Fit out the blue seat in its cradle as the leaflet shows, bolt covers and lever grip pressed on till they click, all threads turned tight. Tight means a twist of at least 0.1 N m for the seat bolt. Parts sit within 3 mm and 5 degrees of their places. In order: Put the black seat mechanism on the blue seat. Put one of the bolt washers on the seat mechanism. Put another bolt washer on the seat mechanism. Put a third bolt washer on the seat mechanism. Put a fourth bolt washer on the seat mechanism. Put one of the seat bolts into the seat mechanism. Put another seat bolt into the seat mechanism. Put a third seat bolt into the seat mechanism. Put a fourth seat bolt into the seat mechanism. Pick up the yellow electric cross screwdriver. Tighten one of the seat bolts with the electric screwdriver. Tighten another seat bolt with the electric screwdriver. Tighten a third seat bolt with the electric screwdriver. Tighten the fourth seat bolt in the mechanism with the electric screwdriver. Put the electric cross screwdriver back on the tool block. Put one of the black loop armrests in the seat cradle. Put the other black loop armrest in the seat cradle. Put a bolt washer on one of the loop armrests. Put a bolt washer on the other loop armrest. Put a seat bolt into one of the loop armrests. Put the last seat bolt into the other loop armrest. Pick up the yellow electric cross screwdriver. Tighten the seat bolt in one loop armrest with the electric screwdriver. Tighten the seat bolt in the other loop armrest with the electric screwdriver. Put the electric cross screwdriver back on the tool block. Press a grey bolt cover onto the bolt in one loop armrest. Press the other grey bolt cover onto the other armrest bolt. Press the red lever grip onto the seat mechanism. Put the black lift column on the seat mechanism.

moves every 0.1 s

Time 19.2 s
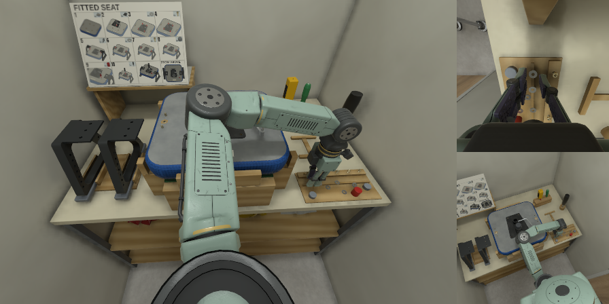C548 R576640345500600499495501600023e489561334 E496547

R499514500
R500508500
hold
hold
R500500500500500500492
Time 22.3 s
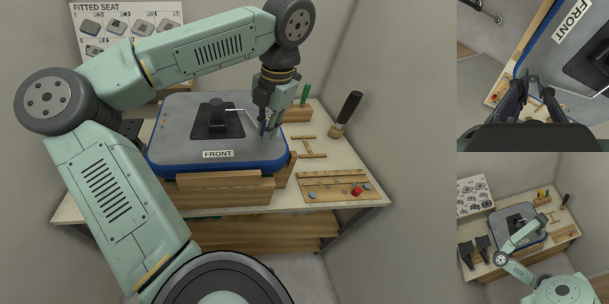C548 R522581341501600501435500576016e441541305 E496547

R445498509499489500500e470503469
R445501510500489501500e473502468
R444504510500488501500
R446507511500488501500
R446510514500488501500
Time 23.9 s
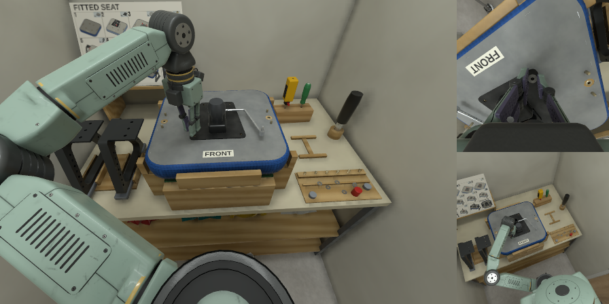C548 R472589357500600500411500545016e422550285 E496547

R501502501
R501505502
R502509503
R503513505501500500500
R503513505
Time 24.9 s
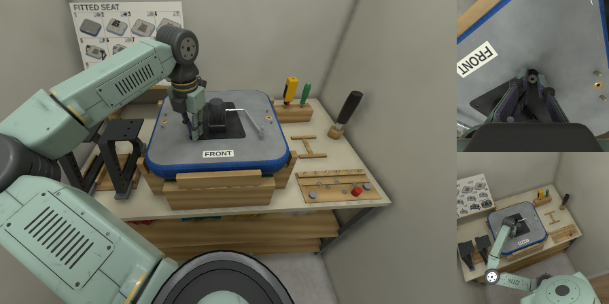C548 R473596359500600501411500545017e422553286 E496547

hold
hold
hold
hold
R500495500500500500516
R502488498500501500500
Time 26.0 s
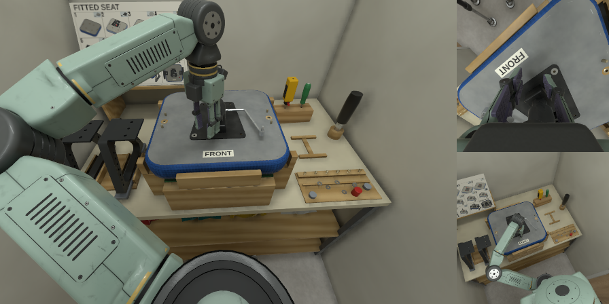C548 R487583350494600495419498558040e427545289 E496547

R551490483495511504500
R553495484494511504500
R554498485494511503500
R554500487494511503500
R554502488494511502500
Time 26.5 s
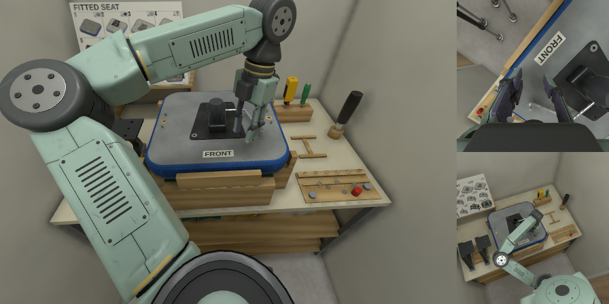C548 R511581343487598489430499572040e443537304 E496547

R555505489494511502500
R555507490494511502500
R554509491494511502500
R555511490493511502500
R553514492493511502500
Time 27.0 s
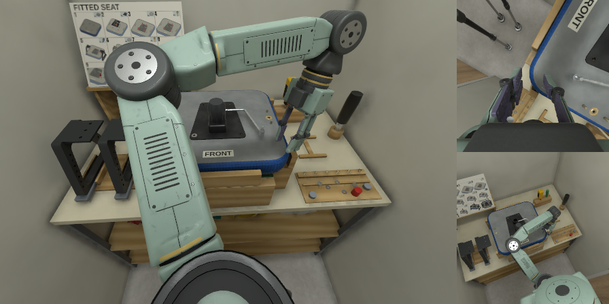C548 R542586337478595480447506585040e467537319 E496547

R553517493494511501500
R551520494494511501500
R551522494493511501500
R550525496493511501500
R547529497493510501500
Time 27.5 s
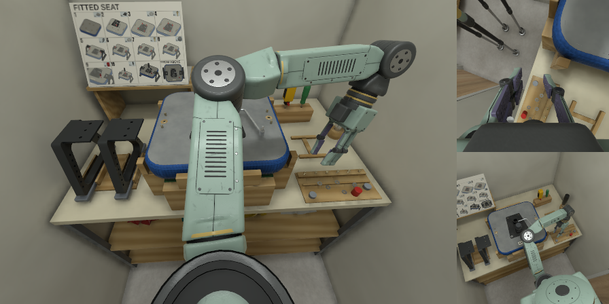C548 R566595334471592474463514592040e496545329 E496547

R545533498493510501500e552522506
R542537500492510500500e550517501
R537540502492510500500e547515497
R533544503492510500500e546518495
R529548505493510500500e543520493
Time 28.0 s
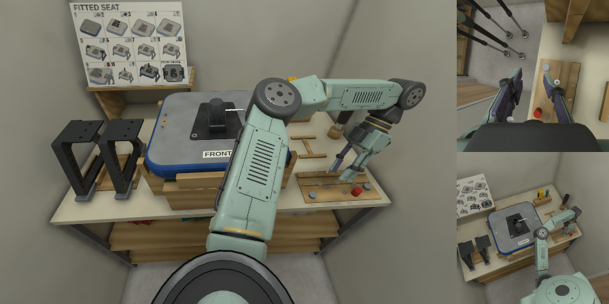C548 R588617334463586466480529594040e522556330 E496547

R522549507493510499500e537526494
R515549508493509499500e530532495
R509544508494508499500e523532496
R504533507495506499500e514523496
R501521505497504499500e509515498
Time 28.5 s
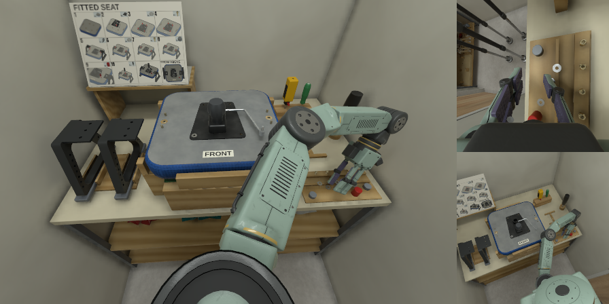C548 R594637337458582461493540591040e538570326 E496547

R500510503
hold
hold
hold
R500502500
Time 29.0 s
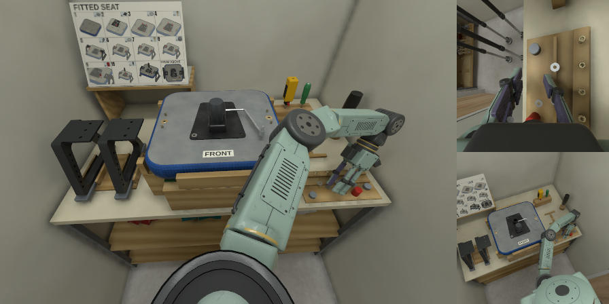C548 R594639338458582462494540592040e538572326 E496547

R500504500
R499505500
R500505500
R500505500499500500500
R500506500
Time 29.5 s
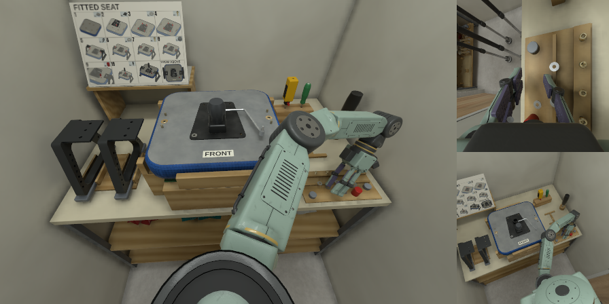C548 R594642338458582461494541591040e539573326 E496547

R497506498
R495505497
R490502496
R486502496
R484502497
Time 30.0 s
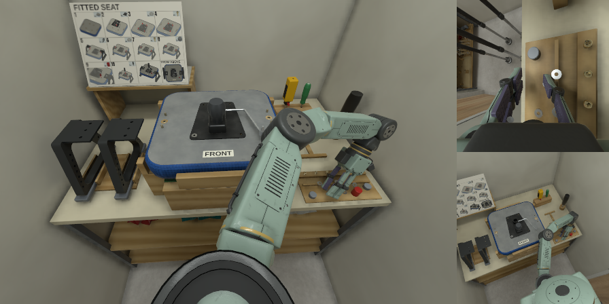C548 R590643336458582461495540591040e534572328 E496547

R484501498
R483501498
R482501499
R483501499500501500500
R484501499500503500500
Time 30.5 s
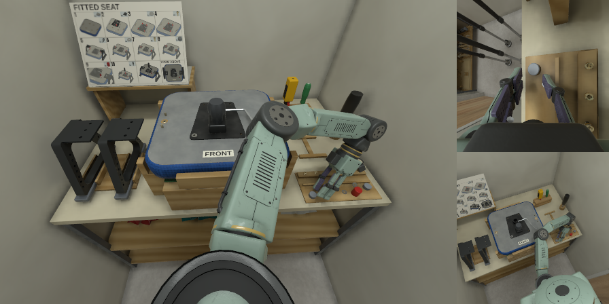C548 R581643335458582462496540592040e525570331 E496547

R485501499500508501500
R487501500499514501500
R489501500499517500500e502490499
R490501500500519500500e504483497
R491501500500519500500e504485497
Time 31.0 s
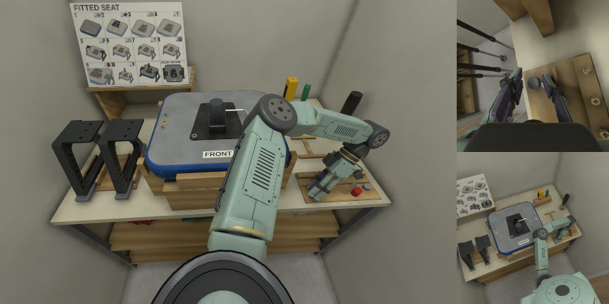C548 R576644335449582474520540590039e523565332 E496547

R492501500500519500500e502490498
R491501501500518501500
R491500501500518501500
R491500501499518500500
R491501501499519500500
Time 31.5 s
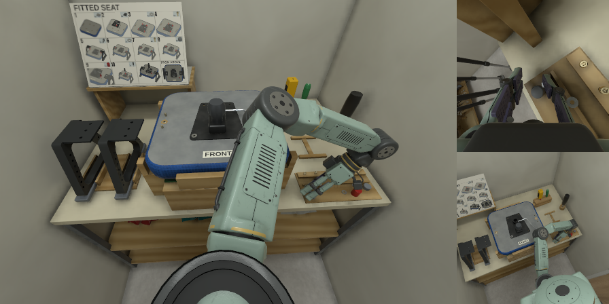C548 R571643336444582492547540578040e522561331 E496547

R492501501500519500500
R493501500500519500500
R493501499500519500500
R494501499500518500500
R494501499500518501500
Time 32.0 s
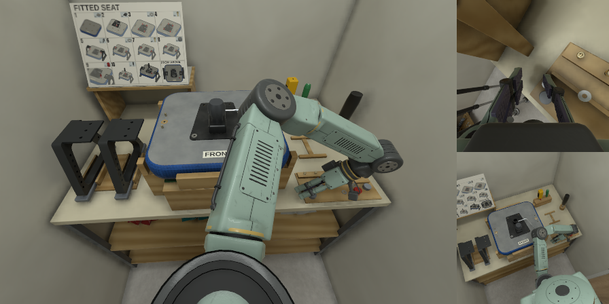C548 R568643336444582512571540559040e520557331 E496547

R494501498499519501500
R494501497499519500500
R495501496500519500500e491497501
R497502495500518500500e492499501
R498502494500518500500
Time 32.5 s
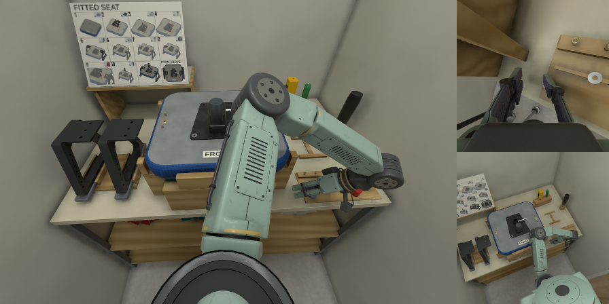C548 R565643334451582529586540532040e516554331 E496547

R498501495499518500500
R498501496499519501500
R499501497500519501500
R500501497500518500500
R500501497500516500500
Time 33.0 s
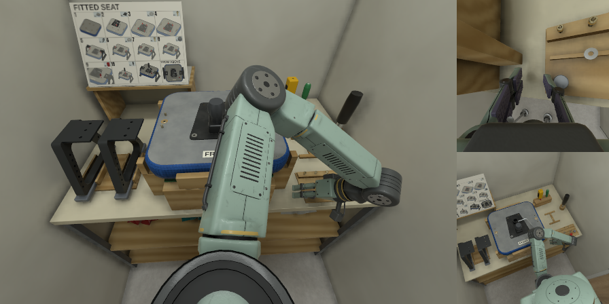C548 R565643332461582543591540506040e513550330 E496547

R500501497499512500500
R500501498499507500500
hold
hold
hold
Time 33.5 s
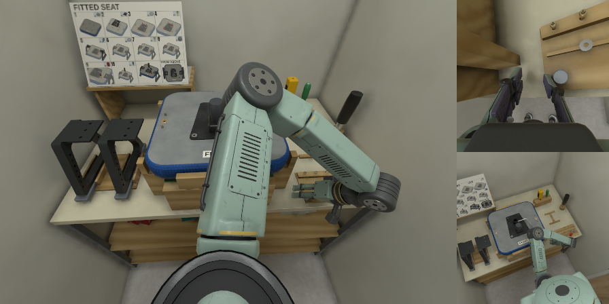C548 R565643331467582547591540494040e511548330 E496547

R500501498500501500500
R500501496500503500500
R500500494500503500500e499504502
R500500494500503501500e499508503
R500500495e498511504
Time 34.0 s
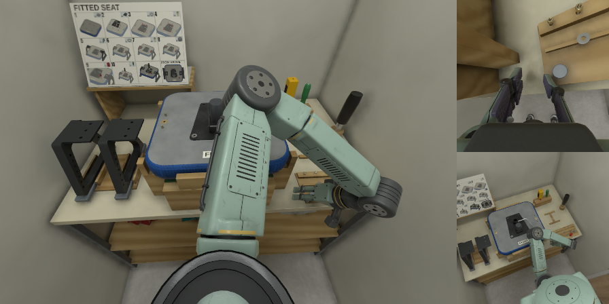C548 R565643329469582548591541490040e511550330 E496547

R500500496e498509503
R500500497e498508503
Re500503501
hold
hold
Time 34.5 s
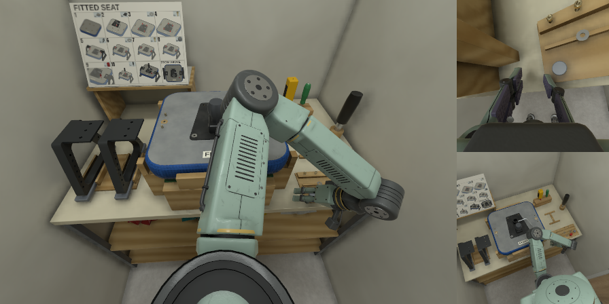C548 R565643328469582548591541490040e510553331 E496547

R500496500
R500492500499501499483
R501492501497504497500
R502495501494508495500
R504499500491511494500
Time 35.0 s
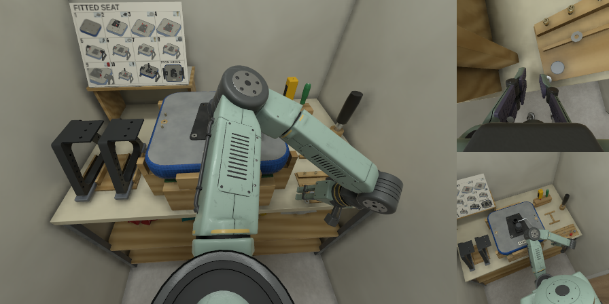C548 R565640328476586545592536481023e505551331 E496547

R505501500490513493500
R505502500491514492500
R504502500492515492500
R504502500492515492500
R504502500492514491500
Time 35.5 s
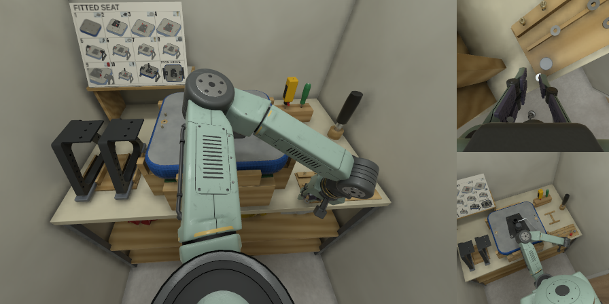C548 R568641328498594535587519454023e489552331 E496547

R504502500493514490500
R504502500494515490500
R504501500495514491500
R503501500496512492500
R502501500498507495500
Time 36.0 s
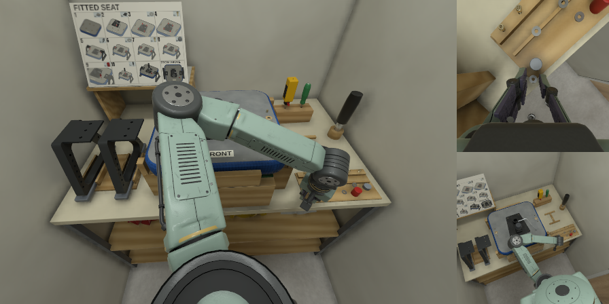C548 R569642328520595524575501434023e474557330 E496547

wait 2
R500500500500500500500
hold
R500504500
R500509500
R501512500
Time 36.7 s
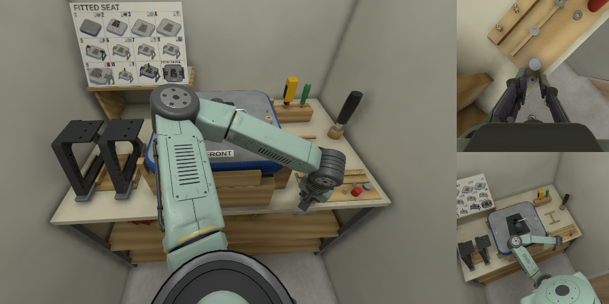C548 R570643328521595523574500433023e472559330 E496547

R500511500
R500506500
hold
hold
R500501500499500500492
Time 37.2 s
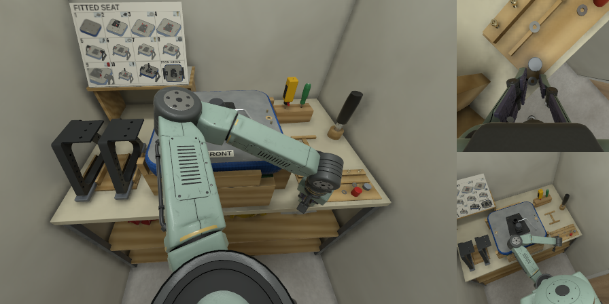C548 R570647328521595523574500433023e473560330 E496547

hold
hold
hold
hold
hold
R500494500500500500497
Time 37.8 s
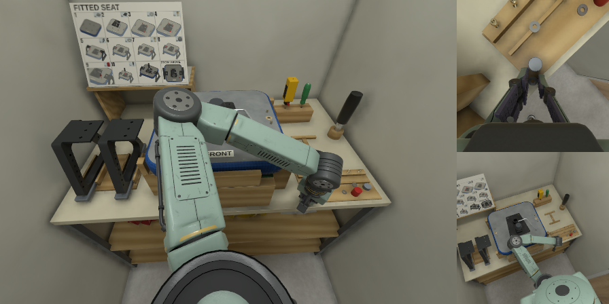C548 R570647328521595523574500433017e473560330 E496547

R500486500
R497473499499496499500
R493462497497492499500
R488452496495489500500
R486446496494487500500e483478486
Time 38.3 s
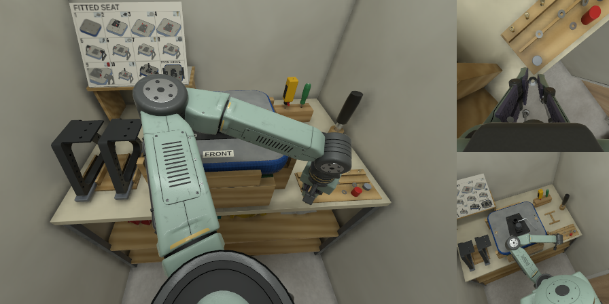C548 R566629327519596521582496442017e468552326 E496547

R484443497494485500500e481488488
R481443497493485501500e481496490
R478446499493486501500e482491487
R476447501494485501500e482495489
R472448504495485501500e482500490
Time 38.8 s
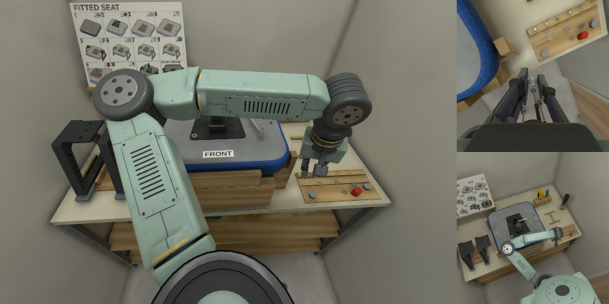C548 R556601326514598515594492466017e458547320 E496547

R468452506495485501500e481497487
R463457510494485502500
R458461514494485502500
R453471521495485502500
R451482526495485502500
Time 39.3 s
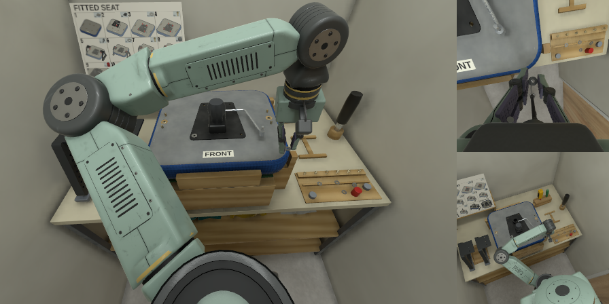C548 R535581333509599509599492492017e446545311 E496547

R451494531495485503500e477497478
R454503535496485503500e482497481
R457512539496484503500e487502488
R461517542496484503500
R471519543497486503500
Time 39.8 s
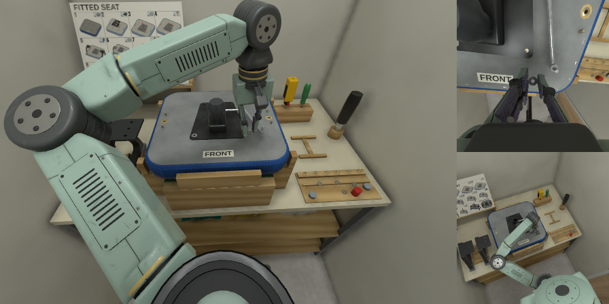C548 R513585352503600502598496519017e438546304 E496547

R479518542498488503500
R489514532498491502500
R495508522499494502500
R499503511
R500501504501499501500
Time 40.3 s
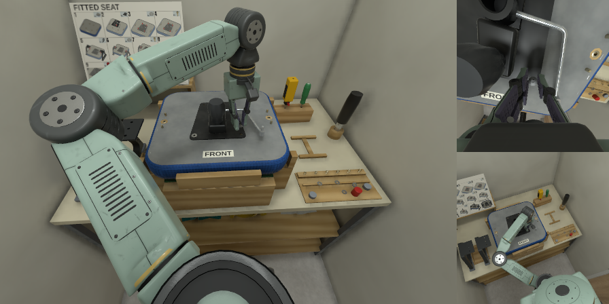C548 R509590364500600499595500531017e441548308 E496547

hold
hold
R501503498
R502507497
R502511496
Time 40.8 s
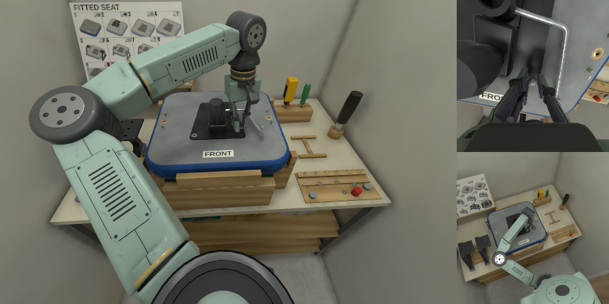C548 R509591364500600500595500531017e441549308 E496547

R502513496
R502512496501500500500
R501509498
hold
R500502500500500500507
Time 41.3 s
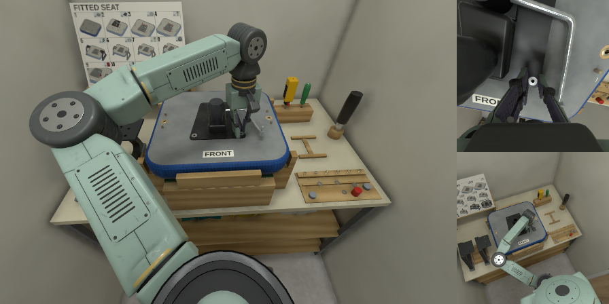C548 R510596362500600501595500531017e439551308 E496547

hold
hold
hold
hold
hold
R500495500500500500516
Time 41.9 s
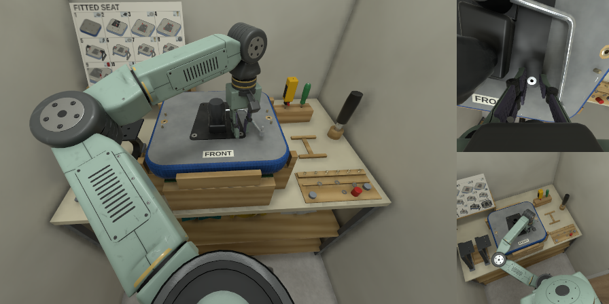C548 R510596362500600501595500531024e439551308 E496547

R501487500
R507473498501500502500
R514464496502500504500
R527460492503500505500
R537465490503499506500
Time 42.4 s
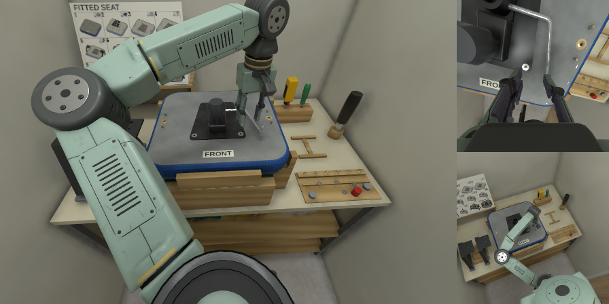C548 R516582361496600503595503531040e446542309 E496547

R547479487503499506500
R552495485503500506500
R552511485502500506500e541495521
R551520485502500506500e542506525
R549527487503500506500e542509523
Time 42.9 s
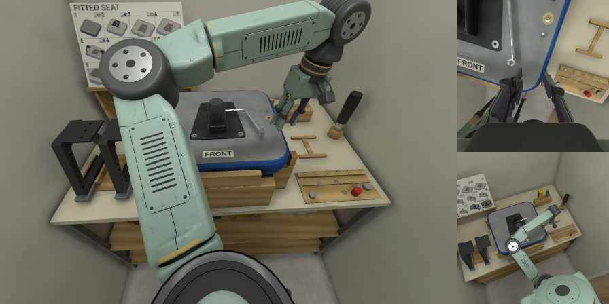C548 R541581353484598508594512532040e467536319 E496547

R547531487503500505500
R544533487503500505500
R543535487503500505500
R542538488503500506500
R541539489503500506500
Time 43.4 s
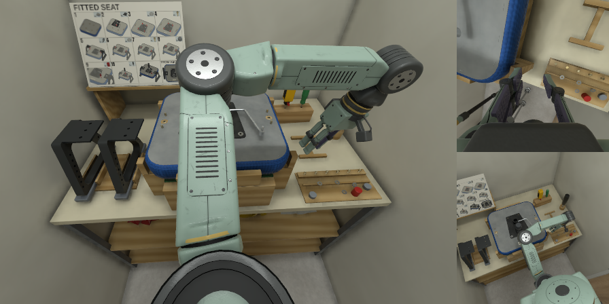C548 R566600346472595513592522534040e490540327 E496547

R540540489503500505500
R539540489504500505500
R538540489503500505500
R538541489503500505500e552517498
R537541490503500505500e551519495
